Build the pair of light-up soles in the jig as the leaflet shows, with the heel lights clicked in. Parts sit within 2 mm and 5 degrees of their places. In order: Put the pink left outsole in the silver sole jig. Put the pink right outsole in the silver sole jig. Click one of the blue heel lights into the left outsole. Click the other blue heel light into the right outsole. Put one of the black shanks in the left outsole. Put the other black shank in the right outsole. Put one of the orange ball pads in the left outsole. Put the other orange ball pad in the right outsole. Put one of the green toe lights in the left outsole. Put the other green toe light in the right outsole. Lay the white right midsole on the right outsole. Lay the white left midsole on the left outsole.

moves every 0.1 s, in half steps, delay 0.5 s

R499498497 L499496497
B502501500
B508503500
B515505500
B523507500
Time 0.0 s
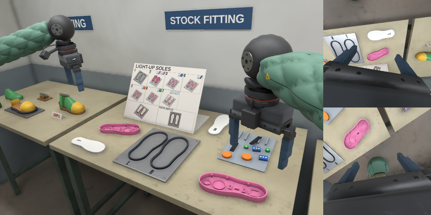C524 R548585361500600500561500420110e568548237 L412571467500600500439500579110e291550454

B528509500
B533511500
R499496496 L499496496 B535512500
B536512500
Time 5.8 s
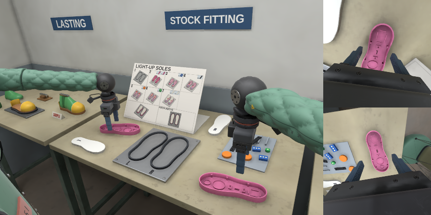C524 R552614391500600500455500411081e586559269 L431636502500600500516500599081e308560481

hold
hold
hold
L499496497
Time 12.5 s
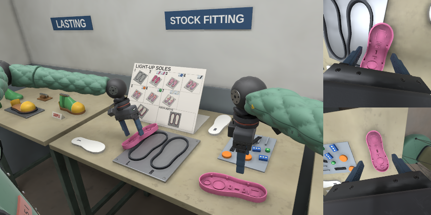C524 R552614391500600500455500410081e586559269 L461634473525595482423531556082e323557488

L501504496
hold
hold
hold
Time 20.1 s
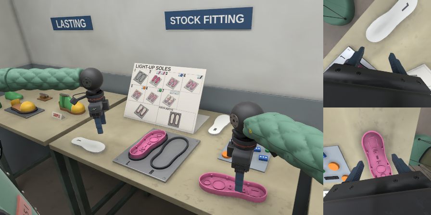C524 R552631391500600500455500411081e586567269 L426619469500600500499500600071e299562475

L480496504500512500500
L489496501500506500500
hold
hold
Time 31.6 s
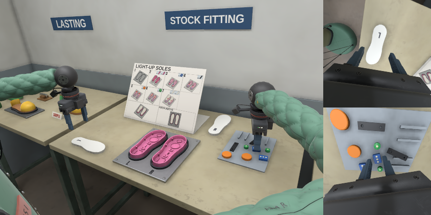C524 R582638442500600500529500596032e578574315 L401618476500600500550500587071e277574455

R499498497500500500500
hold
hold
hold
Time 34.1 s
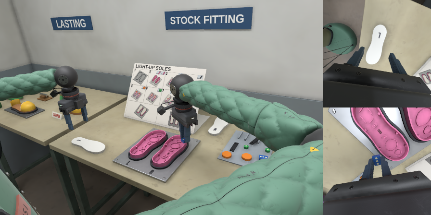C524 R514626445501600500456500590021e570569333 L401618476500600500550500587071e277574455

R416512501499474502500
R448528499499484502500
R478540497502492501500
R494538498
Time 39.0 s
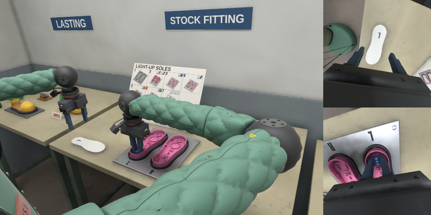C524 R466638447500600500417500555021e554576355 L401618476500600500550500587071e277574455

hold
R499500497
R499504497500500500510
R501502498500500500506
hold
R501498498
R499498497
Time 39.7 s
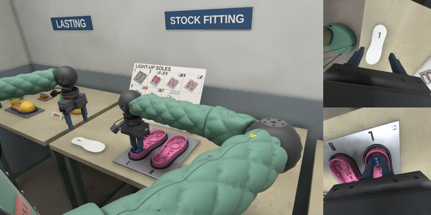C524 R466638447500600500417500555021e554576355 L401618476500600500550500587071e277574455

hold
hold
hold
hold
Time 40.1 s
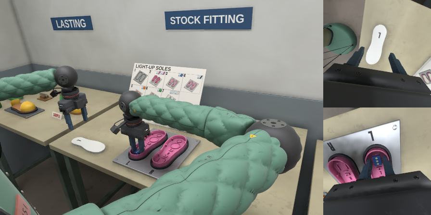C524 R466638447500600500417500555026e554576355 L401618476500600500550500587071e277574455

R501472498
R503446497500498500505
R523428494500492500500
R545434489500480500500
R583452484500464500500
R609478479500452500500
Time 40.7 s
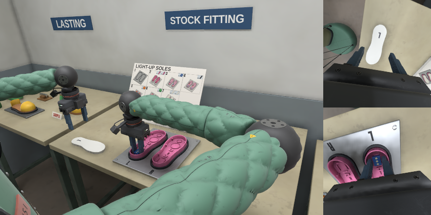C524 R466638447500600500416500555027e554576355 L401618476500600500550500587071e277574455

R624496478500448500500
R624498478500446500500
R626498478500444500500
R624496478500446500500
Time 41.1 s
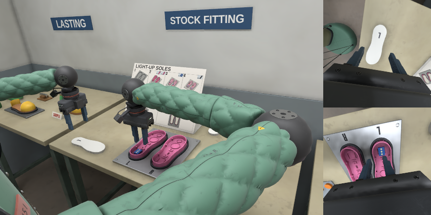C524 R471627446500600500413500550032e556569353 L401618476500600500550500587071e277574455

R624496478501446498500
R626496478501446498500
R628498479500444500500
R628498479500444500500
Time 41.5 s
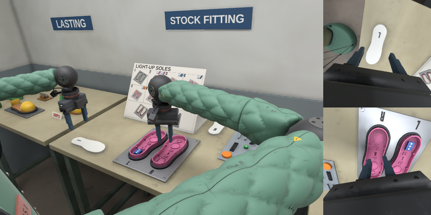C524 R498624442500600500401500511032e567567338 L401618476500600500550500587071e277574455

R624498478500444500500
R624498478500444500500
R627498476500444500500e514494460
R624498478503446499500 Le508490509
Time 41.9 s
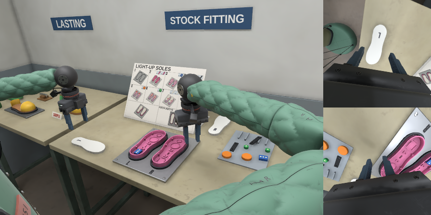C524 R520624438500600500402500478032e574566324 L401618476500600500550500587071e277574455

R620506478503446499500
R615518479500450500500
R596532481500458500500
R573536487501468498500
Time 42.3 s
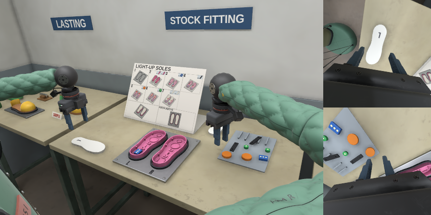C524 R549624433500600499421499438032e579566312 L401618476500600500550500587071e277574455

R549532490501476498500
R531520493501484498500
R516510495
R506502495500498500500
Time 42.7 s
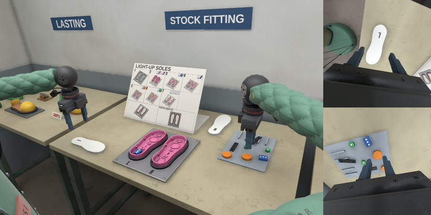C524 R574627429499600500448499414032e582565303 L401618476500600500550500587071e277573455

hold
hold
hold
hold
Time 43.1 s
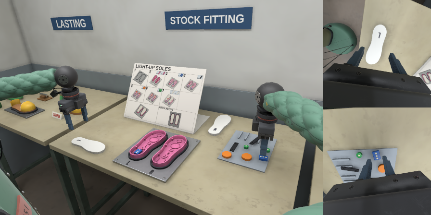C524 R583634428500600500462500407032e582568301 L401618476500600500550500587071e277573455

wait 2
R501512498
R501524498
R499530497
R499522497
R499512497
hold
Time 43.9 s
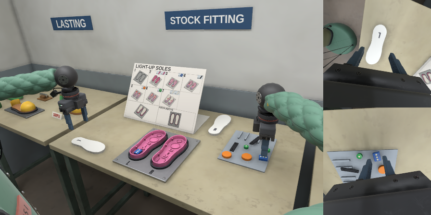C524 R583634427500600500462500407032e582569301 L401618476500600500550500587071e277573455

hold
R499496497500500500478
hold
hold
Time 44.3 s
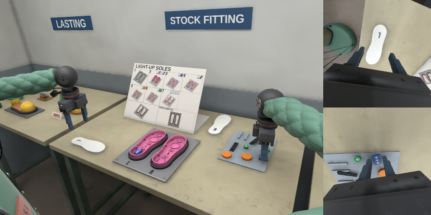C524 R584639427500600500462500407032e582571301 L401618476500600500550500587071e277573455

hold
hold
hold
hold
hold
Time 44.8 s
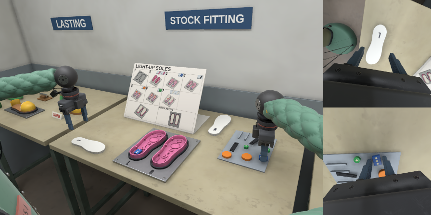C524 R583640428500600500462500407021e582572301 L401618476500600500550500587071e277573455

R499474497
R496448499
R484432499501494498500
R465438498500484500500
R429454499500470500500
R397472502500458500500
R374490503500448500500
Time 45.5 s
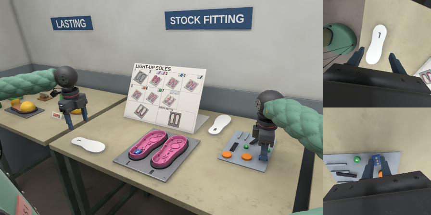C524 R583639427500600500462499407021e582571301 L401618476500600500550500587071e277573455

R369496504499444502500
R365498502499444502500
R368496501499444502500e486498546
R366498500500444500500
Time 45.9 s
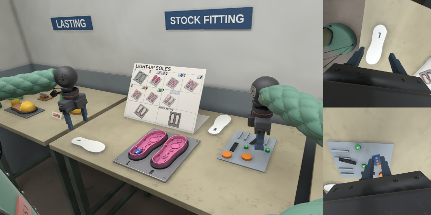C524 R576627428500600500472500404021e582565301 L401618476500600500550500587071e277573455

R368498501500444500500
R367498503499444502500
R369496504499444502500
R372498502500446500500
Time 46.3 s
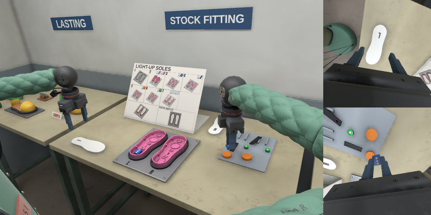C524 R550626429500600500510500400021e581565306 L401618476500600500550500587071e277573455

R370498502500446500500
R387502501500452500500
R408508501499462502500
R444526499501476503500
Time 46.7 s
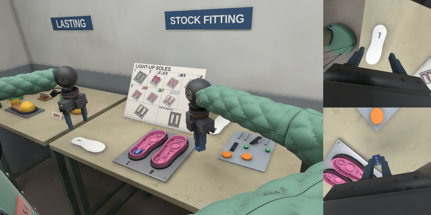C524 R526626430501600500544500410021e577565316 L401618476500600500550500587071e277573455

R471542497502488501500
R493542496500496500500
R499530497
R501516498
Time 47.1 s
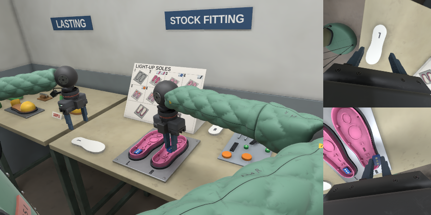C524 R497626431501600500577499436021e572565330 L401618476500600500550500587071e277573455

hold
hold
hold
hold
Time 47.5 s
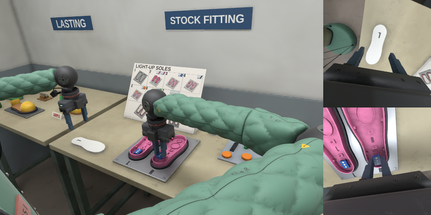C524 R490633431500600500584500445021e569569334 L401618476500600500550500587071e277573455

hold
hold
hold
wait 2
R499498497
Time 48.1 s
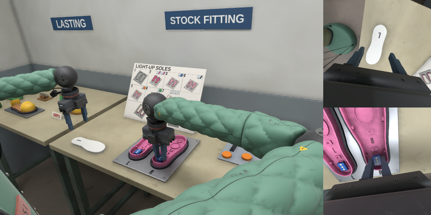C524 R490636432500600500584500446021e569571334 L401618476500600500550500587071e277573455

R498500499
R498502499
R499506497
R499504496502500501500
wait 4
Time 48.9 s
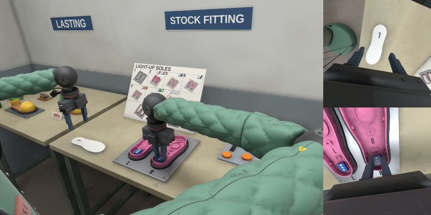C524 R489637432500600500584500446021e569571334 L401618476500600500550500587071e277573455

hold
R499498496
R499496496
R501498496
R501500498
R501502498
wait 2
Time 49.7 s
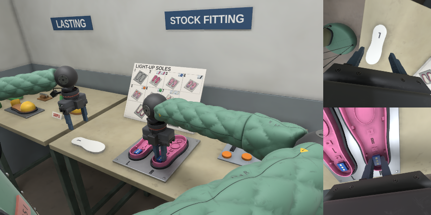C524 R489637432500600500584500445021e569571334 L401618476500600500550500587071e277573455

R499504497
R499510497
R499516497
R499522497
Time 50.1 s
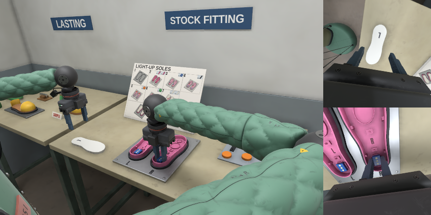C524 R490638432500600500584500446021e569572334 L401618476500600500550500587071e277573455

R499528497
R499532497
hold
R499528497
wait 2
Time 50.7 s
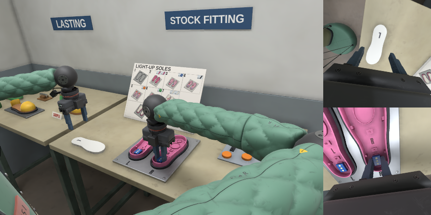C524 R489638432500600501584500446021e569572334 L401618476500600500550500587071e277573455

R499518496
R499510496
R499502496
R499494497
R499492497
hold
